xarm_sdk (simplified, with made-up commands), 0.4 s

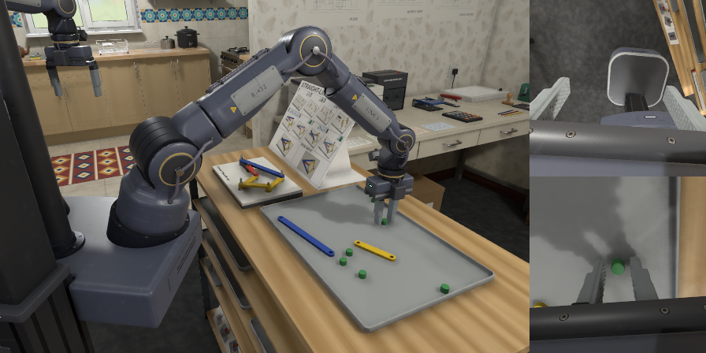R 313 -670 22, 0 0 -100, 45 -89 0, 28. L 402 191 327, 0 0 -100, 0 -100 0, 110. Base. Camera -544 -484 536, 89 14 -42, 14 -99 -2
right.set_servo_cartesian([313.2, -669.6, 22.2, -179.9, -0.2, 26.9])
right.set_gripper_position(219)
left.set_servo_cartesian([402.0, 190.8, 326.6, -179.9, 0.1, 0.0])
left.set_gripper_position(850)
base.move(0.0, 0.0, 0.0)

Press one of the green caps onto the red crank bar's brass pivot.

right.set_servo_cartesian([313.5, -669.5, 19.6, -179.8, -0.1, 26.9])
right.set_gripper_position(3)
left.set_servo_cartesian([401.9, 191.1, 326.6, -180.0, 0.1, 0.0])
